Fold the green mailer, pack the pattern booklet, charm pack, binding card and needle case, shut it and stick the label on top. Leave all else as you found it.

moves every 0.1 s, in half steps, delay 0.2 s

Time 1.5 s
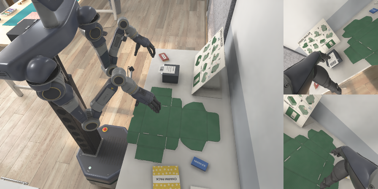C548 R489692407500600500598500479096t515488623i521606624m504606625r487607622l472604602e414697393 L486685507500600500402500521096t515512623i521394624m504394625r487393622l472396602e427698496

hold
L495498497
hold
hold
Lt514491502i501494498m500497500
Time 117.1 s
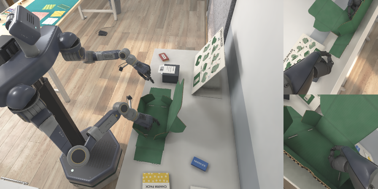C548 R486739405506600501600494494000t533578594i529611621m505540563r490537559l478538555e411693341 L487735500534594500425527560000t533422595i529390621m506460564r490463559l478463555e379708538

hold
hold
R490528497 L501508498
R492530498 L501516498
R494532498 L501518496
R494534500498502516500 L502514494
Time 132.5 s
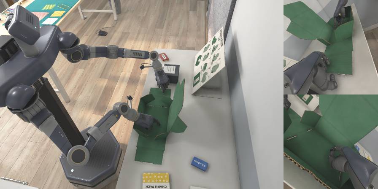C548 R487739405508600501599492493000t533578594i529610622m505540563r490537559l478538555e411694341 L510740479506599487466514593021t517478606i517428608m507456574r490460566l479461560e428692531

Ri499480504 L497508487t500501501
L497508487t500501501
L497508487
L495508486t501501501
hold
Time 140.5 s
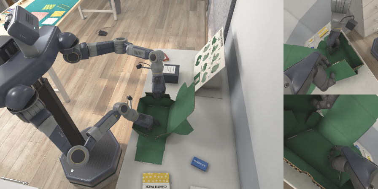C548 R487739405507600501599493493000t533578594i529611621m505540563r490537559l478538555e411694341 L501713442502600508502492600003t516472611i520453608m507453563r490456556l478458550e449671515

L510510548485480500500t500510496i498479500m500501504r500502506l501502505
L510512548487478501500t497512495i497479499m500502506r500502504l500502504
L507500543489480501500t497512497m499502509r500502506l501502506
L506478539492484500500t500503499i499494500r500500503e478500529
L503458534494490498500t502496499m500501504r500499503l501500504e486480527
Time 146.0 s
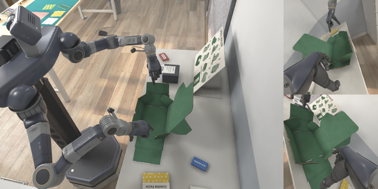C548 R480709375510599504591490540072t515487623i515606624m506544574r490540566l479539560e391682318 L496704471502599490480511597069t518501624i517401625m504433618r488447609l479459590e429677539

Lr500492498l500484494
Ll501494497
hold
hold
R509500488520498503500 L495498505488480505500e480510511
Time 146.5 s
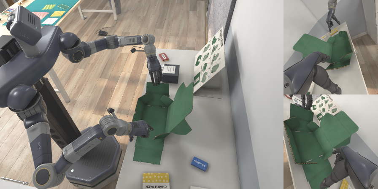C548 R480709375510599504591490540072t515487623i515606624m506544574r490540566l479539560e391682318 L496704471502599490480511597096t515512623i521397625m504394625r487394622l472396602e429677539

R523500477539498508500 L489498510478462511500
R526502472543500509500 L486498513477458515500
R524502473544498507500 L488498513477456515500
R524504473545498508500 L489500511476456514500
R526504474543500509500 L487500511476458514500e448528515
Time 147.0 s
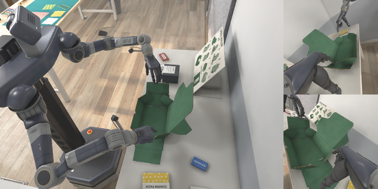C548 R485709372504595530591484538072t515487623i515605624m506544574r490540566l479539560e389687320 L494704473498597476454521586096t515512623i521397625m504394625r487393622l472396603e422682543

R527506476541500509500 L487498511477458515500
R528510479540498506500 L487498511478456513500
R535526485530498506500 L485500510478456513500
R545544495517500505500 L485500510476458514500
R553558504 L485504509476458514500e451524499
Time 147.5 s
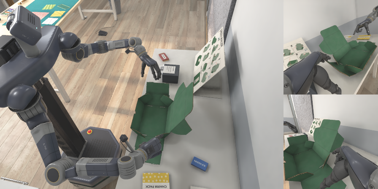C548 R493711366496576565592477532072t515487623i515605624m506544574r490540566l479539560e394693326 L492704475501589454420528553096t515512623i521397625m504394625r487393622l472397603e407690546

R552562506 L486510507477456515500
R530538504 L482520499477456515500
L479530492477458515500
R497500497501502498500 L478534488477458515500
L479536486477458515500
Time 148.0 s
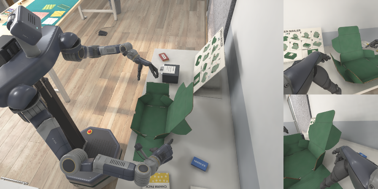C548 R504723367495573569593477531072t515487623i515605624m506544574r490540566l479539560e407692336 L488708475514576436402522504096t515512623i521397625m504394625r487393622l472397603e389701543

L481538487477458515500
L482536489478460513500
L489520493488474507500
hold
L498502501
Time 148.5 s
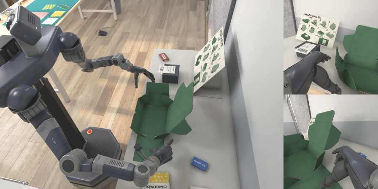C548 R504724367496572569593477530072t515487623i515605624m506544574r490540566l479539560e407693336 L484716472530565430406508467096t515512623i521396625m504394625r487393622l472397603e376718526

R499498502
hold
hold
hold
hold
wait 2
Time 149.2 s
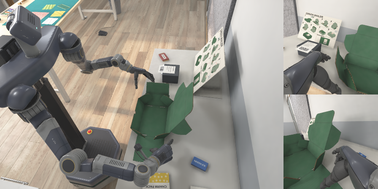C548 R504723367496572569593477530072t515487623i515605624m506544574r490540566l479539560e407693336 L484717472530565431406508467096t515512623i521396625m504394625r487393622l472397603e376718526

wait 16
R498512524
R499524549e499514512
R499530560e498516514
R498528555
R498526539
R499524520
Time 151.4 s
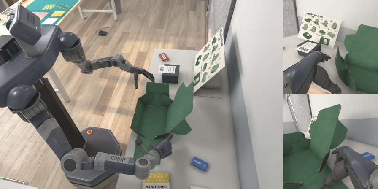C548 R504730379496572569593477530072t515487623i515605624m506544574r490540566l479539560e406697339 L484717472530565431406508467096t515512623i521396625m504394625r487393622l472397603e376717526

R499524510
R500522508
R498518508
R496516507t495502501
Rt492503501
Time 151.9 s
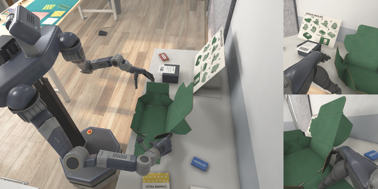C548 R505734382495572569593477530074t521486622i515605624m506544574r490540566l479539560e407698341 L484717472530565431406508467096t515512623i521396625m504394625r487393622l472397603e376717526

Rt491504501
Rt490505501
Rt489505501
Rt488506501
Rt488506501
Rt487506501
Rt486507501
R495514503500498494500t492510502i500490502
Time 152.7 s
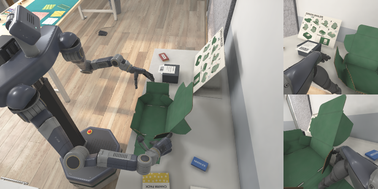C548 R505734382494572569593479530074t519486622i515605624m506544574r490540566l479539560e408697341 L484717472530565430406508467096t515512623i521396625m504394625r487393622l472397603e376717526

R493514502501496490500t495514502
R489514503502494486500t496513502i500491501
R488514505502492484500t494511502i500495500
R488514505502492484500t492509501
R488514507502492484500t491506501
R486516507502492484500t491515502i501489501m501500498r500500498l500500498
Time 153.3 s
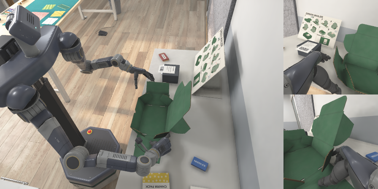C548 R503734382495572569590473535061t524492624i515594625m506544574r490540566l479539560e408698342 L484717472530565431406508467096t515512623i521396625m504394625r487393622l472397603e376717526

R485516509500492484500t491523502i501480501m501500497r500500497l500500497
R485518509500492484500t491525502i502478501m500500497l501500497
R487518509502492484500t491521500i502479499m500500497r500500497l501501497
R486514507502492486500t491508499i502485499m500500497r500500497
Rt491497499i501493497m500500497l500500498
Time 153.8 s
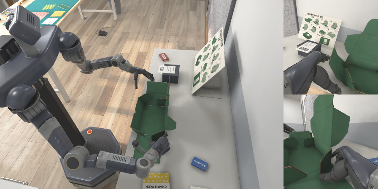C548 R501734382497572569583463542033t525516626i515585626m506544571r490540563l479539557e407700343 L484717472530565431406508467096t515512623i521396625m504394625r487393622l472397603e376718526

Rt492490500i500499498m500500497r500500497l500500498
Rt492487500i501501498m500500497l500500498
Rt492485501i501502500m500500497r499501498
Rt492484501i501503500m500500499r499502500l500501500
Ri500501499m500500502r499501501l500501501
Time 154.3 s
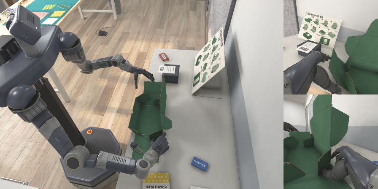C548 R501734383499572569581459543026t523522624i515583624m506544566r491540559l479540553e406701343 L484717472530565430406508467096t515512623i521396625m504394625r487393622l472397603e376717526

Ri500501498m500500503r500500502l500500502
Rt492484501m500500504r500500503l500499502
Rt492484500i500501499r500500503l500499502
Rm500500503l501500502
Rr500500502l501500502
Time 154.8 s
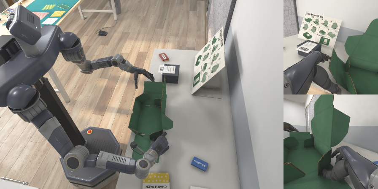C548 R501734383499572570580459543028t523521624i515585622m506544568r490541561l478540555e406701343 L484717472530565430406508467096t515512623i521396625m504394625r487393622l472397603e376717526

hold
Rt492484501m500500501
Rr500499501l500500501
Rm500500501
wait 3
Ri500501500
Rm500500501
hold
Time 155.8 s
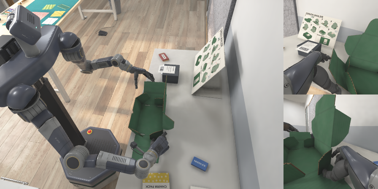C548 R501734383499572570580459543029t523521624i515586622m506544572r490540564l479540558e406701343 L484717472530565430406508467096t515512623i521396625m504394625r487393622l472397603e376717526

Rt492481501i500505504
Rt492484501i500499500
Rt492481500i500503502
Rt491476499i500503501m500500501r500500502l500500501
Rt489473498
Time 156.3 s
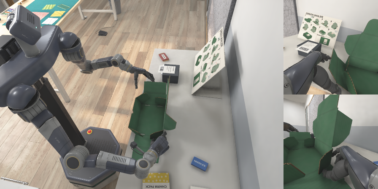C548 R501734383499572570580459543031t523520625i515589624m506544573r490540564l479540558e406701343 L484717472530565430406508467096t515512623i521396625m504394625r487393622l472397603e376717526

Rt487469497
Rt486469496
Rt485470495
Rt482472494
Rt481472493
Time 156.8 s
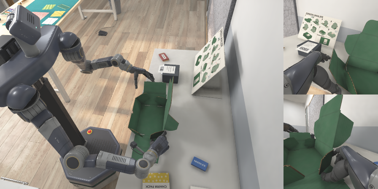C548 R501733383499572570580459543044t523510625i515593625m506544574r490540566l478540559e406701343 L484717472530565430406508467096t515512623i521396625m504394625r487393622l472397603e376717526

R491522495t480471492
hold
Rt479473492
Rt481474492
Rt480476493
Rt480478493
Rt479480493
Rt479482494i500499500
